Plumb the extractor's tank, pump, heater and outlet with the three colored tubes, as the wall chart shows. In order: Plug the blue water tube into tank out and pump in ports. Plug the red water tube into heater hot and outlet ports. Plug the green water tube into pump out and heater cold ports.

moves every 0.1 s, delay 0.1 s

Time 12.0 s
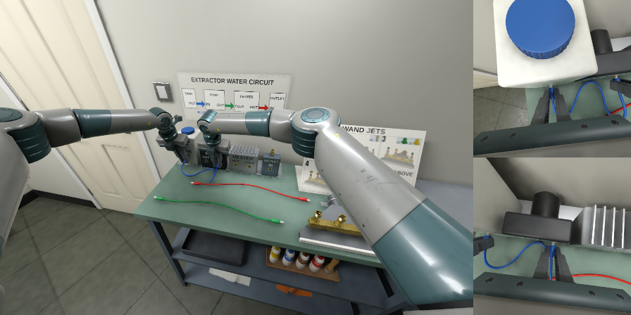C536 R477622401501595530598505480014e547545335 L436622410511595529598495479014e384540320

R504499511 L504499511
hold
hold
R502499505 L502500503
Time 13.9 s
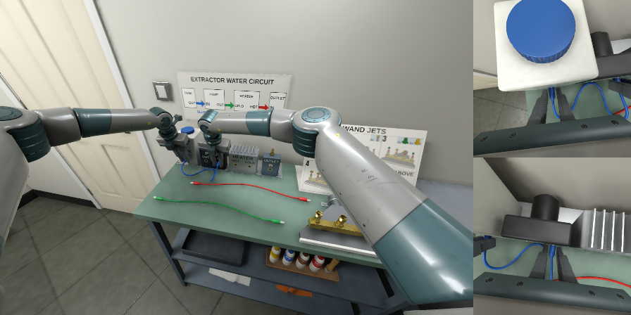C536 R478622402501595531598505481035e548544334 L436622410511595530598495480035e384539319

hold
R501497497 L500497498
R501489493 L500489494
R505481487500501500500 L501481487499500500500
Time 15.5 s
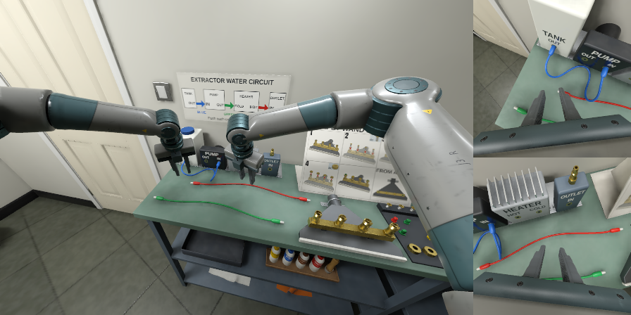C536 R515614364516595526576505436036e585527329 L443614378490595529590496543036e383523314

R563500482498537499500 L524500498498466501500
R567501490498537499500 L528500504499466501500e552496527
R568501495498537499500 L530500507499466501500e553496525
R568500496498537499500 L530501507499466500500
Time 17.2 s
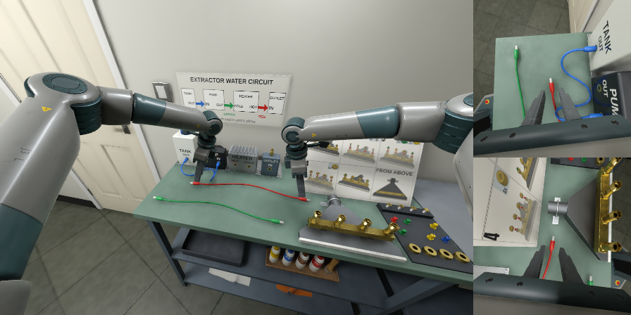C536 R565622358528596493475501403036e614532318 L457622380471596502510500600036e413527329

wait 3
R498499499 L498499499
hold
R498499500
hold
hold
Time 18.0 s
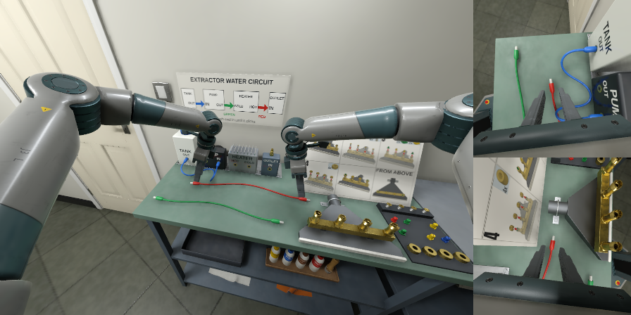C536 R565622358528596493475501403036e614532318 L457622380471596502510500599036e413527329

L500499499500499500500
hold
L500500499
R501502498 L499503499
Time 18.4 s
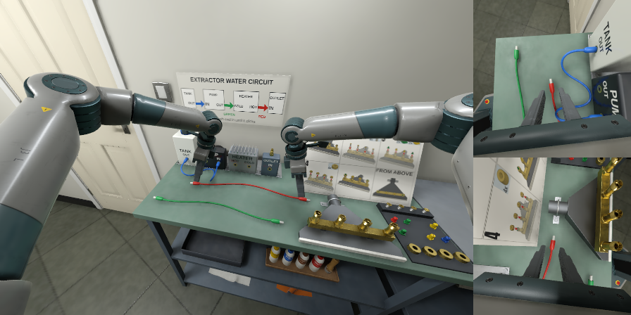C536 R565622358528596493475501403036e614532318 L457622380471596502509501600036e413527329

R502506498500501500497 L497507499501500500497
R504513497499502500500 L495513500
R506519497499503500500 L493519500
R507522497499503500500 L493522500
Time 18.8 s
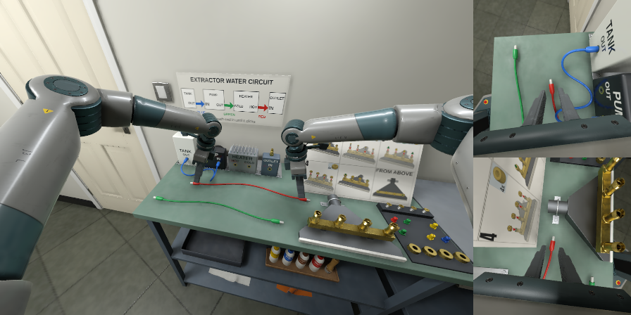C536 R566625358528596492474500403033e614534318 L456625380471596503509500600033e413529330

R507522498500503500500 L494522500
R506517498 L495517499e500510503
R504512498 L496512499e501507502
R502507498 L497507499
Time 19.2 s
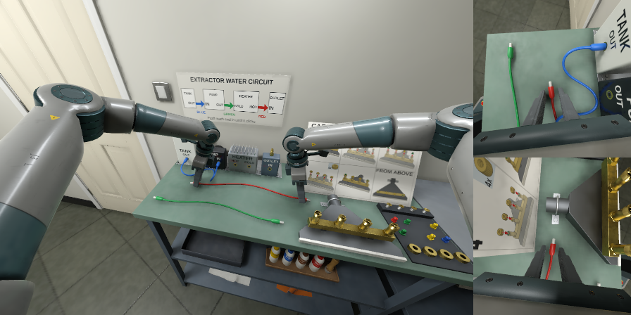C536 R567631358528596491472500404033e615537318 L454631380471596503509500600033e412532330

hold
hold
R500499499500500500491 L499500499500500500491
hold
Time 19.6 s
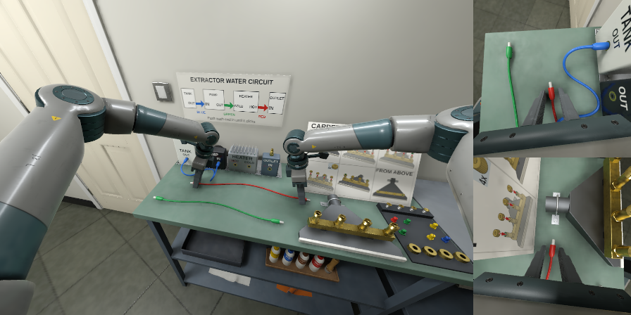C536 R568632358528596491471500404033e615538319 L454632380471596503509500600033e412532331

hold
hold
R499499499500500499476 L499500499500500500476
hold
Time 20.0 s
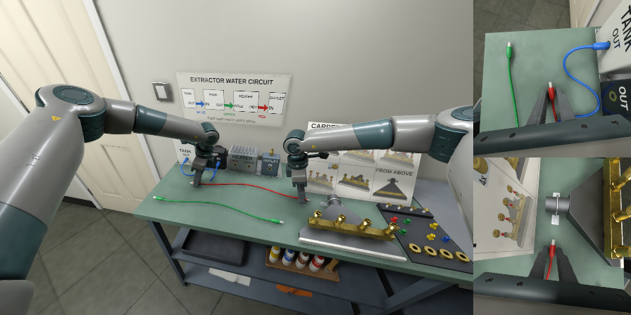C536 R568632358528596491471500404014e615538319 L454632380471596503509500600014e412532331

hold
R500499499500500500500
hold
hold
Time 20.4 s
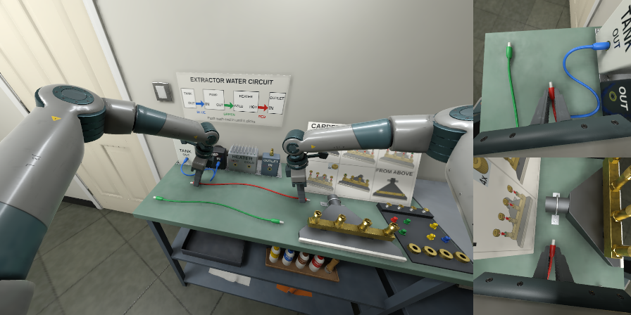C536 R568632357529595491471500404013e615538319 L454632380471596503509500600014e412532331

hold
R498495501500494500500 L501496500501506500500
R497490502501487500500e497493500 L503491502501513500500
R495483505501478500500e497488499 L506483503501522500500
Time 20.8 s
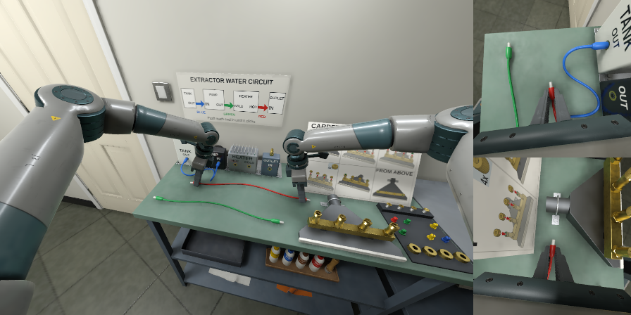C536 R568631358529596493476500403013e615538318 L454632380471596505514500599014e411531330

R493478506501471500500 L510477504501529499500
R489475509501466500500 L515474504501534499500
R485474511501464500500 L520474505501536499500
R482474513501463500500 L524474505501537499500
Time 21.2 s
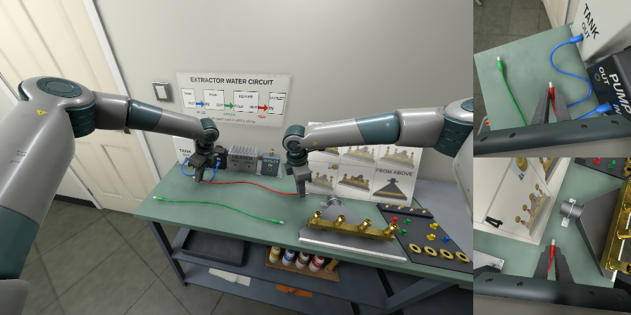C536 R565625361529596504510501400013e615533317 L458625382475596515546498589014e409527328

R479475514501463500500 L527475505501538500500
R477477515502463500500e495488499 L530478505501538499500e501491497
R475481515502463501500 L531482504501538499500
R474487516501462501500 L533487504501538499500
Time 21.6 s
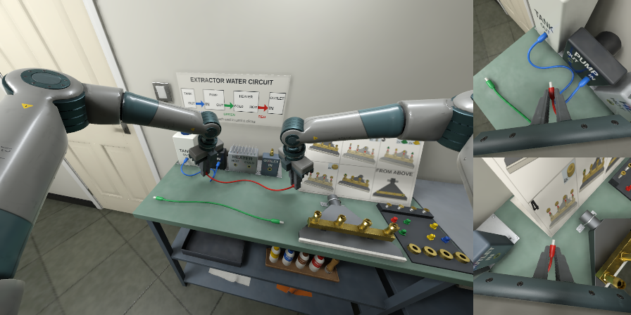C536 R559618365526595515544502410014e614530317 L466619384482596523574498567014e409525327

R473491517501462501500 L535492504501538499500
R472495518501463501500 L536495505501538498500
R472497518502463501500 L537498505501537498500
R471498518502463501500e496505504 L537498505501537498500
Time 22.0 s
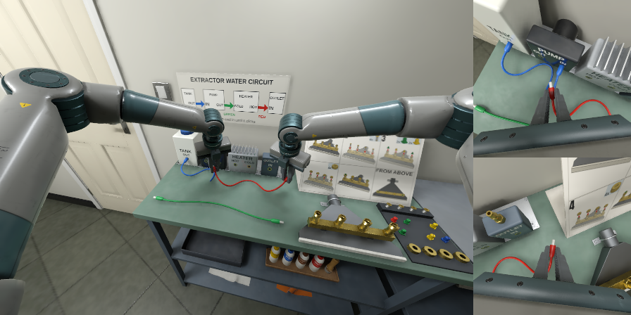C536 R551616370517595524576503435014e613529317 L477616386494596529595496531014e409524327

R471499517501463501500 L536499504501536498500
R472503517501467501500 L535502504501533498500
R474507517500473501500 L533507505500527499500
R479513518501482501500 L529513507500518499500
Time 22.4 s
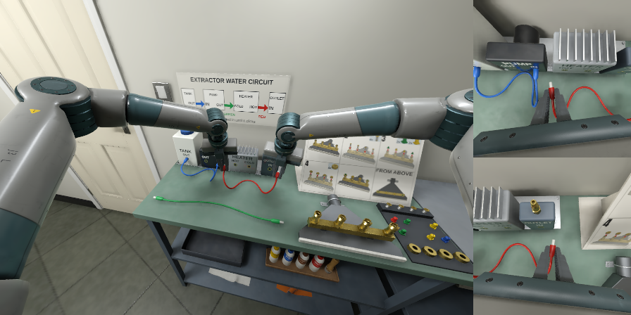C536 R542616376506595530595504468014e612531319 L488616387507595529600495493014e410528329

R483516518 L524516509e522515510
R490514515501496501500 L517514509
R494509512 L511508508
L505504505501501500500
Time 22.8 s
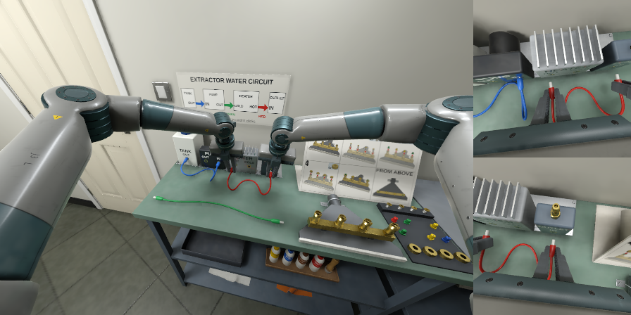C536 R537621382502595530598505480014e609535321 L495621390511595528598494482014e415532331

L502501502
hold
R500499500500500500500
hold
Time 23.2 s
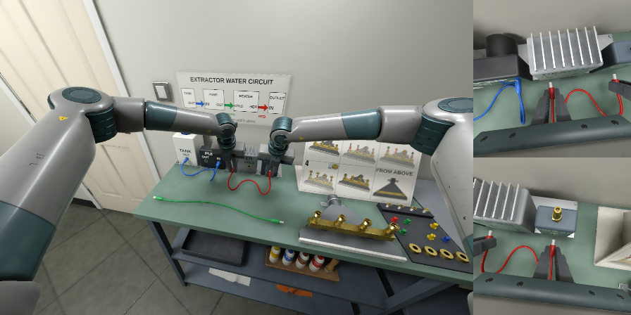C536 R537621383501595531598505480014e608536322 L496622391511595528598495481014e417533332

hold
hold
R499499501 L500499501
R500500503 L500500503
R500500505 L501500505
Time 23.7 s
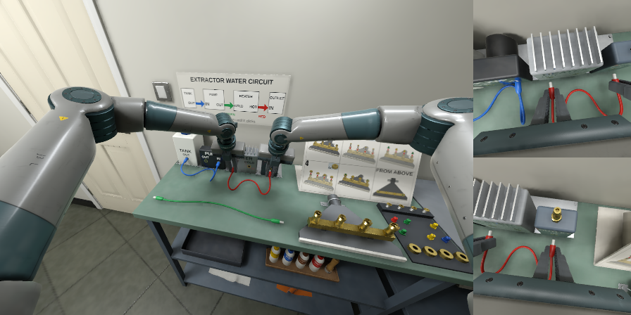C536 R537621383501595530598505480014e608536322 L496622392511595528598495481014e417533332

R501500506 L501500505
R501499507500500500500 L501499506
R501499507 L501499506
R501499507 L501499506
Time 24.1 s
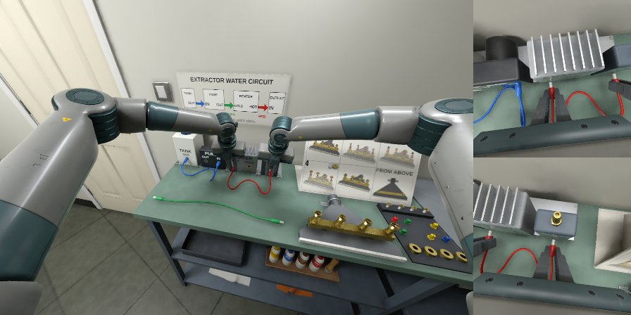C536 R537622385501595530598505480014e607536322 L496622393511595528598495481014e418534333

R501499506 L502499506
hold
hold
hold
